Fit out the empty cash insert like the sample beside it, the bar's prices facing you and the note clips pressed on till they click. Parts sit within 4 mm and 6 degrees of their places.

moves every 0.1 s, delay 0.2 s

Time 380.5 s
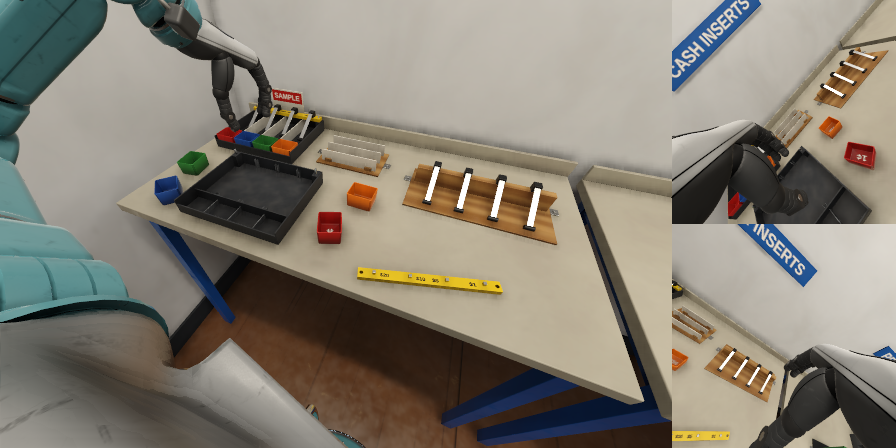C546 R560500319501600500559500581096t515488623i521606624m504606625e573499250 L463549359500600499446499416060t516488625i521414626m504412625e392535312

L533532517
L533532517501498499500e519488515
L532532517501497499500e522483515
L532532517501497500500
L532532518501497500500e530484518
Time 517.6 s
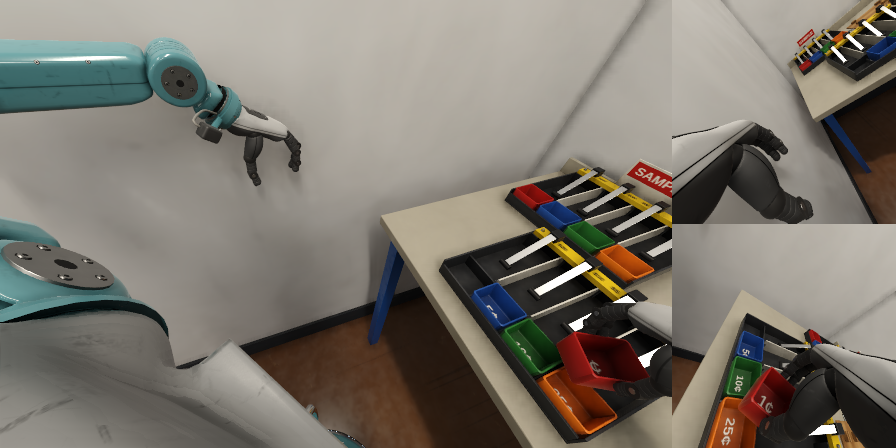C546 R590592276500600500520500598054t515512624i521580625m504581625e622546189 L469575358500600501419501441069t516495624i521412625m504411626e389520304

R485500528501519500500
R486500528500519500500
R486500528500519500500e483500548
R486500528500519500500
R485499528500519500500
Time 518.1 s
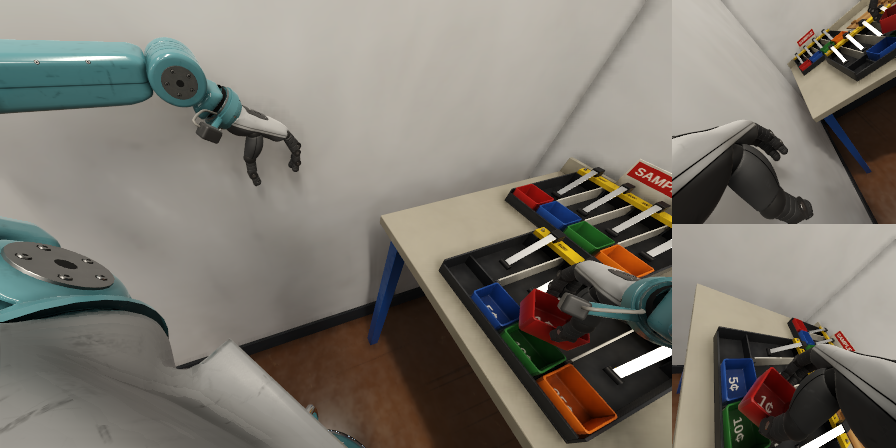C546 R582592291500600500553500585054t515512624i521580625m504581625e618550215 L469575358500600501419501441069t516495624i521412625m504411626e389520304

R485500528500519500500
R486500528500519500500
R486500528500518500500e471494537
R485502528501518499500e470484535
R486505526501518499500e469483531
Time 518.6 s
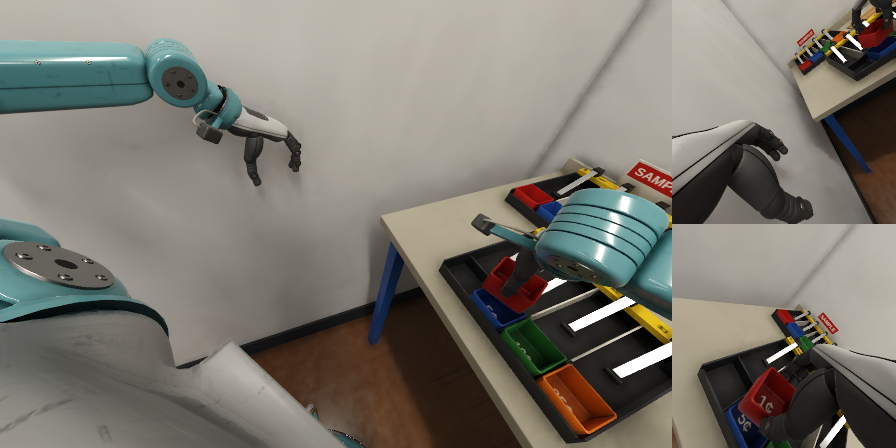C546 R574593307500600500580501561054t515512624i521580625m504581625e605551238 L469576358500600501419501441069t516495624i521412625m504411626e389520304

R488507523500515500500e471492525
R492508516500511500500
R496507509501506500500
R498503504501502500500
hold
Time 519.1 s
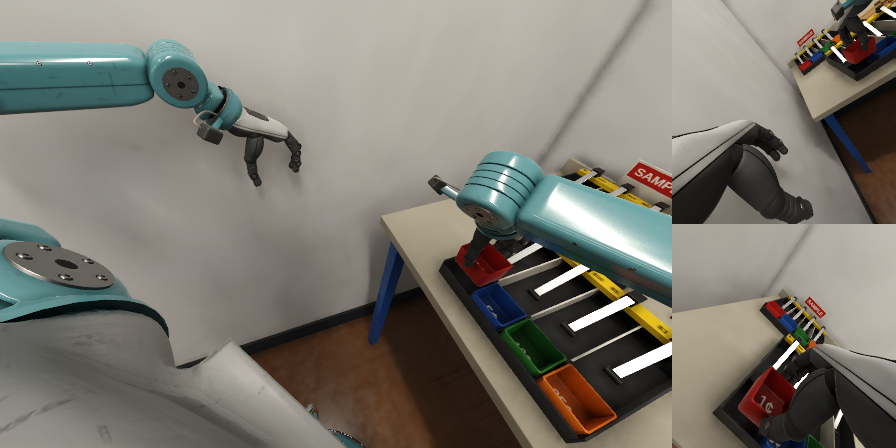C546 R568596319500600499594500535054t515512624i521580625m504581625e590546254 L469576358500600501419501441069t516495624i521412625m504411626e389520304

R500500500
hold
hold
R500507501
R500513502499501500500
R500517501
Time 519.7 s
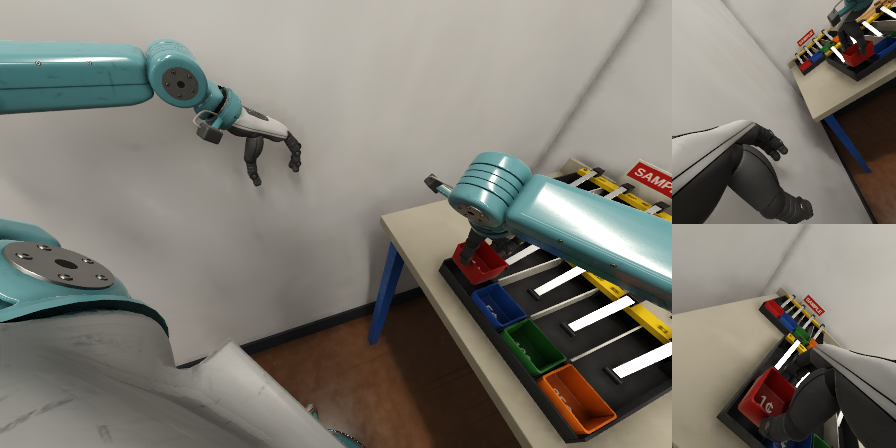C546 R568597320500600500594500533054t515512624i521580625m504581625e589547254 L469576358500600501419501441069t516495624i521412625m504411626e389520304

R500518501
R501519500
R500518500
R500513500
R500509500
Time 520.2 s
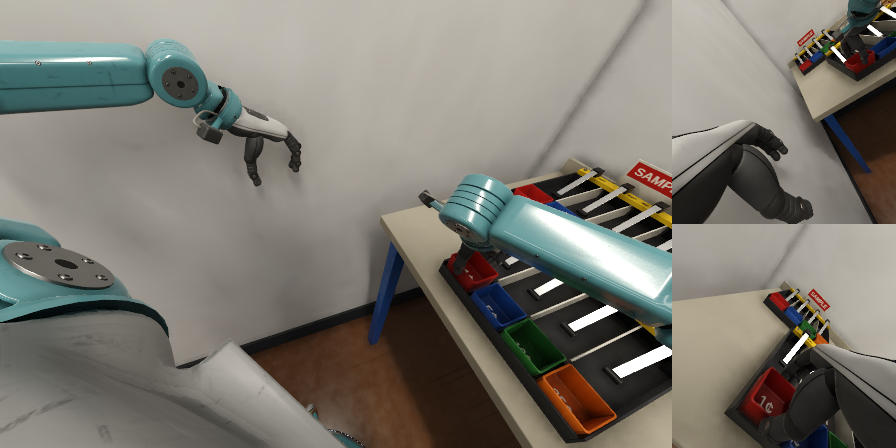C546 R568606321500600499595500533054t515512624i521580625m504581625e587551255 L469576358500600501419501441069t516495624i521412625m504411626e389520304

R500504500
hold
hold
Rt500506500i500496500m500498500
R500501500t500501500i500500501m500500501
Rt500499500i500501500m500501500
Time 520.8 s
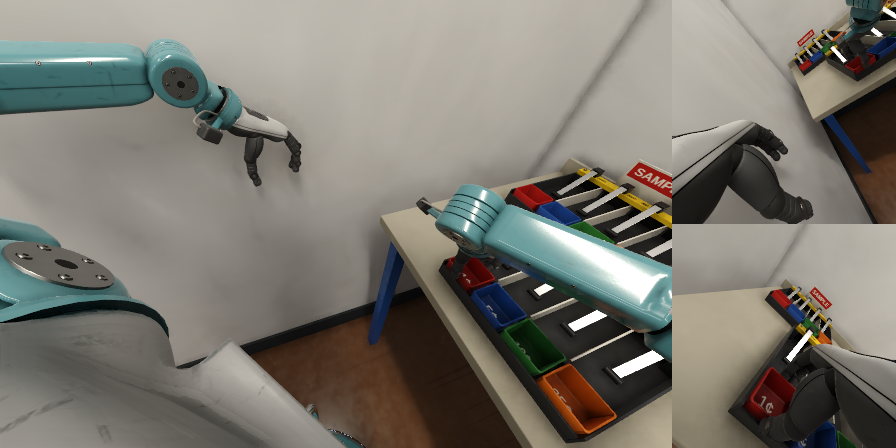C546 R568609321501600499595500532054t515512624i521580625m504581625e587554254 L469576358500600501419501441069t516495624i521412625m504411626e389520305

Rt500499500i500502500m500502500
Rt500498500i500502499m500503500
Rt500498500i500503500m500504500
Rt500494500i500506500m500509501
Rt500496500m500509501
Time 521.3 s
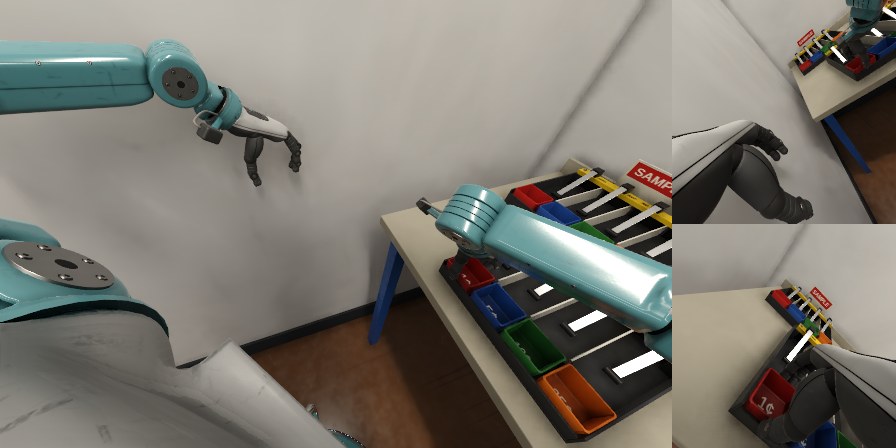C546 R568609321500600499595500532059t515509625i521583625m504582625e587554254 L469576358500600501419501441069t516495624i521412625m504411626e389520305

Rt500498500m500507500
R500496500m500501500 L500497500
R500490500m500498500e502492501 L500491500
R500480500e503486501 L500480500
R500468500e503482501 L500468500
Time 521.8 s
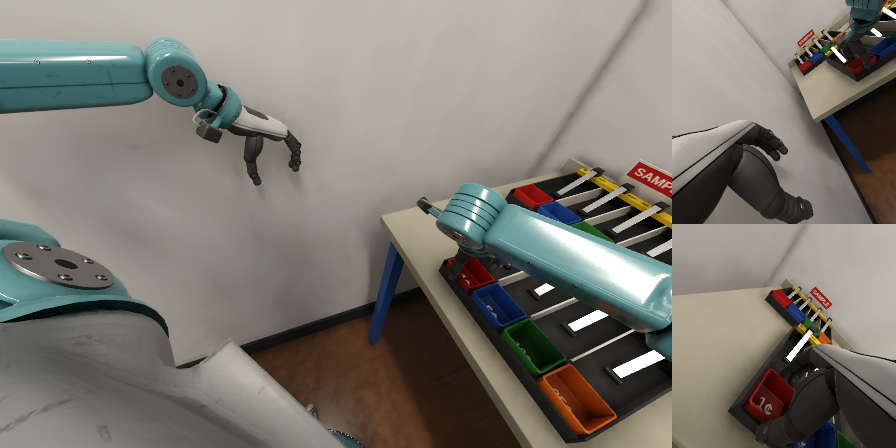C546 R568608321500600499595500532070t515505625i521588625m504591625e587554254 L469575358500600501419501441069t516495624i521412625m504411626e389520304

R500458500t500494500i500506500m500506500e503476501 L500458500t500505500i500494500m500495500
R500453500t500493500i500508500m500507500e502464501 L500454500t500507500i500492500m500493500
R500453500e500454500 L500453500
R500455500e498455499 L500455500
R500464500e497465498 L500464500
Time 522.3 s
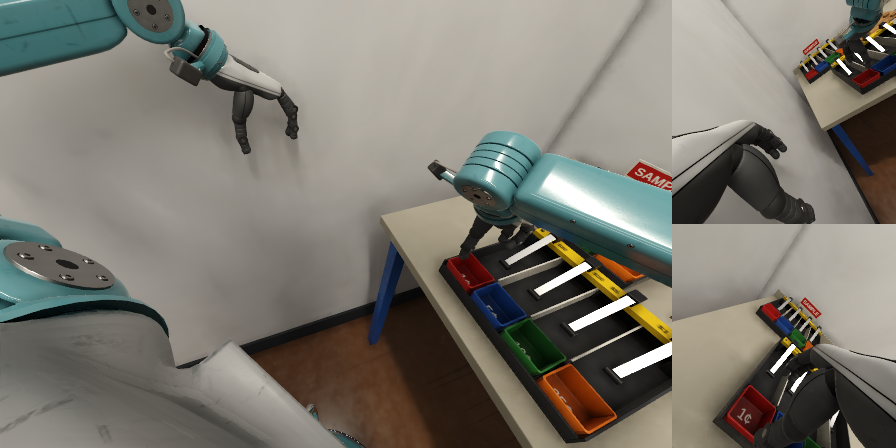C546 R568588321500600500595500532081t515499625i522595625m504595626e589542255 L469555358500600501419501441080t516500624i521405625m504406626e389519305

R500476500e498480498 L501476500
R500486500e499489498 L501486501
Re500496499
R500499500 L500499500
hold
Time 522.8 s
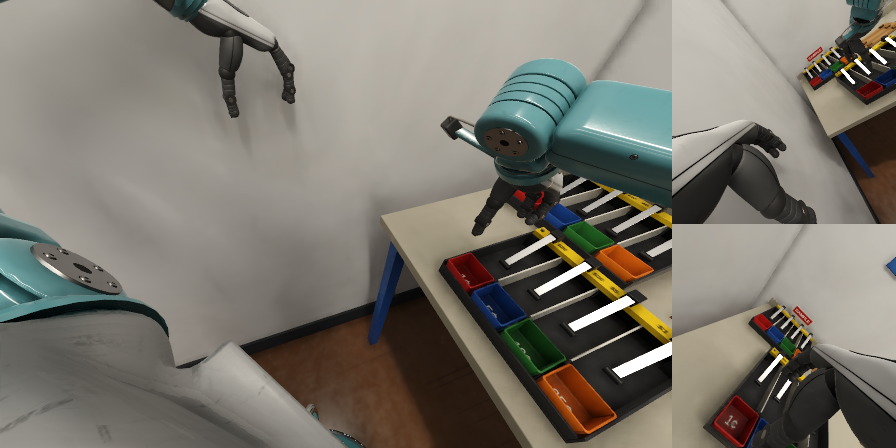C546 R568574321500600499595500533083t515498624i522596625m504596626e588526254 L469541358500600501419501441083t515502624i521404625m504404626e392512304

hold
hold
hold
L500500499
hold
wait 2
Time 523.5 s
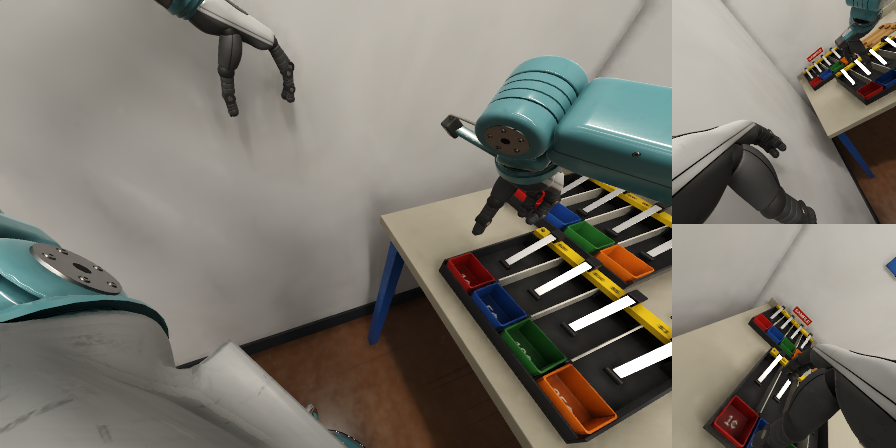C546 R568574321500600499595500532083t515498624i522596625m504596626e588525254 L469540357500600501419501441083t515502624i521404625m504404626e392512304

hold
hold
hold
hold
hold
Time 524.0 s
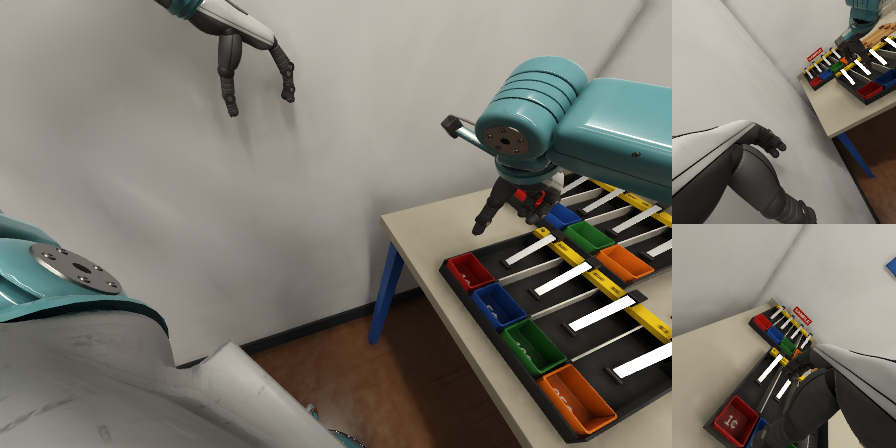C546 R568574321500600499595500532083t515498624i522596625m504596626e588525254 L469540357500600501419501441083t515502624i521404625m504404626e392512304

hold
hold
hold
hold
hold
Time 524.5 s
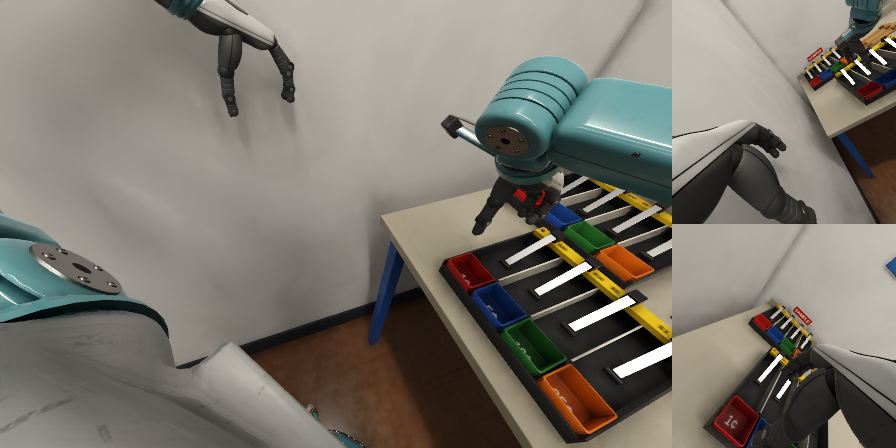C546 R568574321500600499595500532083t515498624i522596625m504596626e588525254 L469540357500600501419501441083t515502624i521404625m504404626e392512304

done
